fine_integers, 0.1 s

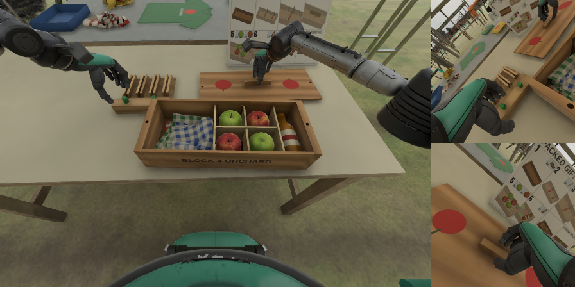R 719 -169 45, 1 0 -100, 100 6 1, 32, tips 15 24 124, 21 70 125, 4 72 125, -12 71 122, -28 73 109. L 532 288 129, 0 0 -100, -95 31 0, 56, tips 15 -11 124, 21 -82 125, 4 -82 125, -13 -83 122, -28 -85 109. Base. Head 0 49. Camera 135 0 451, 55 0 -83, 0 -100 0
71937,-16900,4546,21471,22888,65,3177,1517,2397,12439,2119,6984,12514,389,7164,12515,-1247,7073,12175,-2787,7309,10935,53161,28786,12919,18480,-25363,-40,5603,1462,-1131,12442,2133,-8234,12507,430,-8235,12529,-1270,-8276,12197,-2782,-8533,10915,0,0,0,-7,8485

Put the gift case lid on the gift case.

71962,-16893,4001,21472,22889,71,3245,1516,2280,12420,2121,7000,12508,389,6964,12515,-1250,7032,12177,-2708,7258,10934,53154,28779,12924,18478,-25361,-38,5635,1467,-1107,12441,2126,-8178,12509,431,-8252,12531,-1264,-8220,12200,-2770,-8531,10916,2,-2,-2,-12,8485
